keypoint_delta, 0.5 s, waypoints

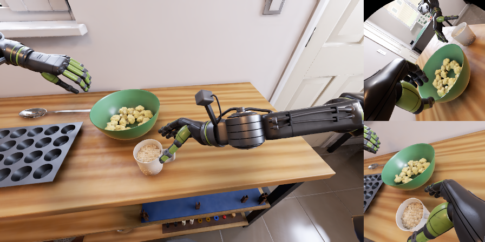R -53 334 263, -79 57 -22, -12 20 97, 96, tips 15 -12 123, 21 106 124, 4 107 125, -13 107 121, -28 104 102. L -344 262 439, 36 91 21, -93 34 13, 33, tips 15 -23 125, 21 -71 125, 4 -70 125, -13 -71 122, -28 -73 109. Base. Head -7 43. Camera 435, 0 68 73, 100 0 0

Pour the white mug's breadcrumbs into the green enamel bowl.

R462530489498503510500499491t500510501i500492501m500494500r500495500l500496502 L500500500504498499495501500t500500499i500500500m500500501r500500500l500500500 B500500500
